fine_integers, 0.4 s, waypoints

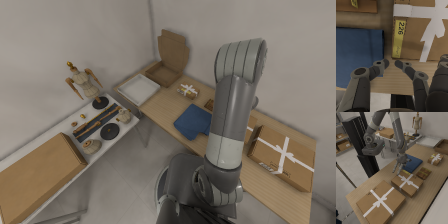R 472 -139 94, 2 3 -100, -45 -89 -4, 14, tips 0 -20 176, 30 123 159, 0 17 178, -30 124 157. Base. Camera 9 173 836, 54 12 -83, 22 -97 0
47192,-13887,9415,-30228,7128,-133,1361,0,-1954,17579,3034,12287,15871,0,1737,17802,-3034,12396,15747,0,0,0

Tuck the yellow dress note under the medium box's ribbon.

47013,-13460,9525,-29895,7061,-259,1376,0,-1972,17576,3034,12427,15786,0,1757,17798,-3034,12383,15757,-2,0,2
